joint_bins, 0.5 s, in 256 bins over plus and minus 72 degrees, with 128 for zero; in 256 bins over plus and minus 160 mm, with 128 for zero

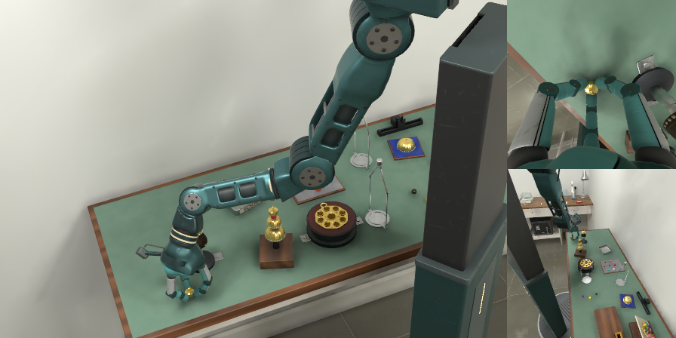R joints -33 17 61 37 -57 113, 406 275 839, 0 -1 -100, -8 -100 1, 16, tips 0 -17 152, 14 8 153, -14 8 152. Torso joints 842. Base. Camera -452 1084 2179, 47 -60 -65, -82 -56 -8

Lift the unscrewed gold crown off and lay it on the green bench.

128 129 125 129 130 127 2 128 128 128 128 128 128 128 128 128 128 128 128 128
